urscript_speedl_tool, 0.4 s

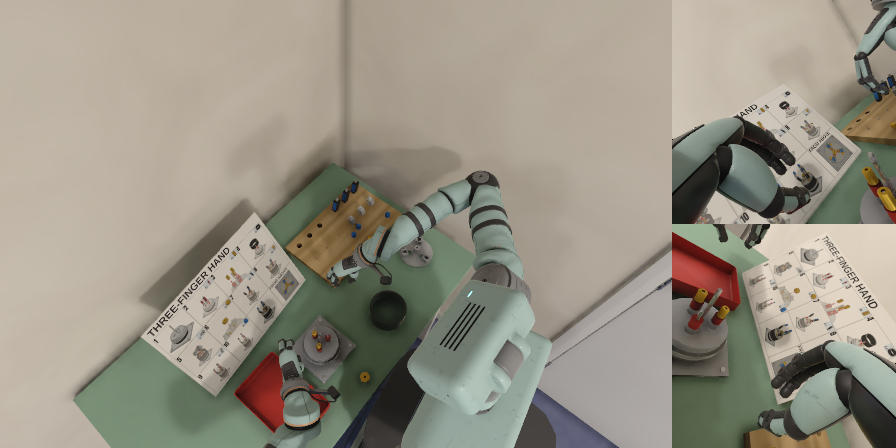R 5 1130 522, -2 100 1, -100 -2 -9, 23, tips 13 21 105, 20 57 106, 6 57 105. L -121 1114 324, 0 84 55, 48 48 -73, 24, tips 13 -21 104, 18 -58 105, 4 -58 105. Base. Camera 2086, -1 85 53, 100 1 0

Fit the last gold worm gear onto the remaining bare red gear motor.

speedl(in_tool([-0.198, -0.107, 0.059, 0.01, 0.02, 0.00]), a=5) # right
rq_move(181) # right
set_thumb([0.000, 0.000, 0.000]) # right
set_index([0.000, 0.000, 0.000]) # right
set_middle([0.000, 0.000, 0.000]) # right
speedl(in_tool([0.000, 0.000, 0.000, 0.00, 0.00, 0.00]), a=5) # left
rq_move(179) # left
set_thumb([0.000, 0.000, 0.000]) # left
set_index([0.000, 0.000, 0.000]) # left
set_middle([0.000, 0.000, 0.000]) # left
set_base([0.000, 0.000, 0.000])
